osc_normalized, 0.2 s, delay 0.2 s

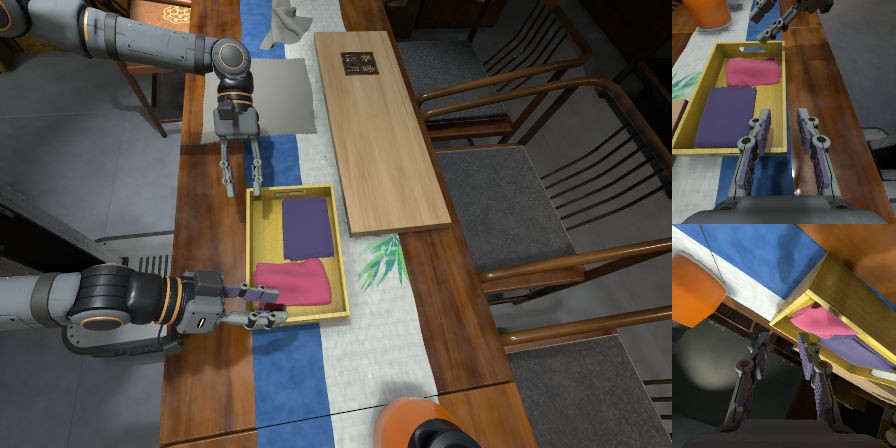R 505 -262 95, 81 -5 -59, -27 85 -45, 39. L 466 -23 98, -3 -82 -57, -100 3 0, 36. Camera 556 -377 637, 13 42 -90, 99 -15 8

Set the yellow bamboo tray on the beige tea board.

[-0.008, -0.025, -0.001, 0.173, -0.013, -0.109, 0.31, 0.000, 0.000, 0.000, 0.000, 0.000, 0.000, 0.33]
